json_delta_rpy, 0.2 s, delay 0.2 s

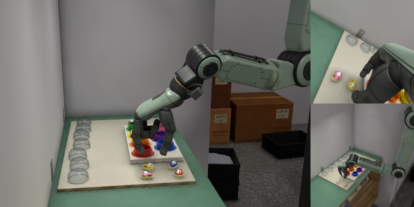R 561 15 70, 0 0 -100, 88 -47 0, 21, tips 20 28 149, 20 85 150, 8 52 89, -13 49 79. Base. Camera 906 919 464, -35 -90 -27, -93 36 1

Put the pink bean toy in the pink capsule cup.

{"arm": {"position": {"x": 8.4, "y": 15.5, "z": -0.1}, "rotation": {"roll": -0.1, "pitch": 0.0, "yaw": -0.8}}}
